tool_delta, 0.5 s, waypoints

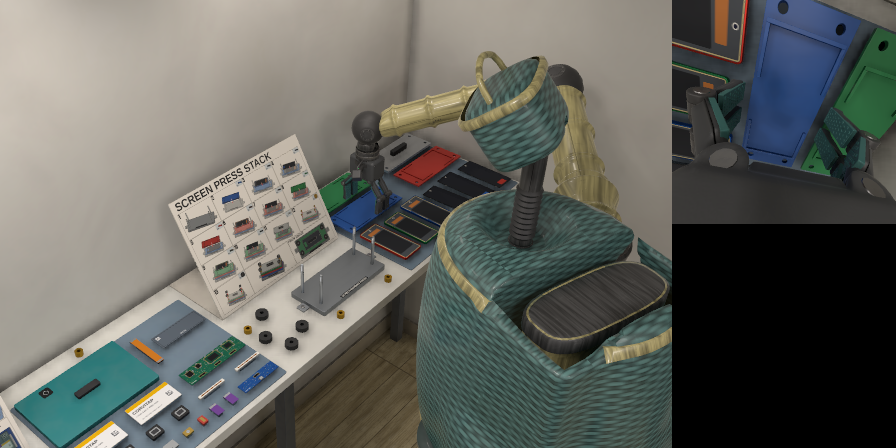R 94 1266 1826, 0 100 -1, -76 1 65, 98. Base. Camera 1306, 1 59 81, 100 -1 0

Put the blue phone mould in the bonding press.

R501499523499499500500 B500500500
